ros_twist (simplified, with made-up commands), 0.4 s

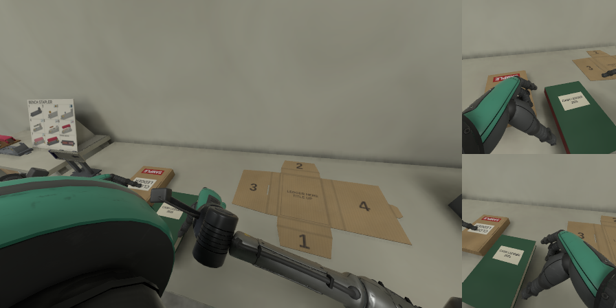R 236 327 122, -25 57 -78, 92 40 -1, 72, tips 15 -12 123, 16 105 124, 6 44 74, -10 40 66, -21 39 60. L 136 543 122, 29 -55 -79, -89 -46 0, 72, tips 15 12 123, 16 -105 124, 6 -44 74, -10 -40 66, -21 -39 60. Base. Camera 133 58 494, 59 56 -59, 64 -77 -9

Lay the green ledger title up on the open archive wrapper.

right_twist: {linear: {x: -0.007, y: 0.015, z: -0.084}, angular: {x: 0.00, y: 0.00, z: 0.00}}
right_gripper: {position: 0.047}
right_thumb: {thumb_x: 0.000, thumb_y: 0.030, thumb_z: 0.007}
right_index: {index_x: 0.000, index_y: -0.031, index_z: 0.007}
right_middle: {middle_x: 0.000, middle_y: 0.000, middle_z: -0.004}
right_ring: {ring_x: 0.000, ring_y: 0.001, ring_z: -0.002}
right_little: {little_x: 0.001, little_y: 0.000, little_z: -0.005}
left_twist: {linear: {x: 0.011, y: -0.020, z: -0.084}, angular: {x: 0.00, y: 0.00, z: -0.01}}
left_gripper: {position: 0.047}
left_thumb: {thumb_x: 0.000, thumb_y: -0.030, thumb_z: 0.007}
left_index: {index_x: 0.000, index_y: 0.031, index_z: 0.007}
left_middle: {middle_x: 0.000, middle_y: 0.000, middle_z: -0.004}
left_ring: {ring_x: 0.000, ring_y: -0.001, ring_z: -0.002}
left_little: {little_x: 0.002, little_y: 0.000, little_z: -0.004}
cmd_vel: {linear: {x: 0.000, y: 0.000}, angular: {z: 0.000}}
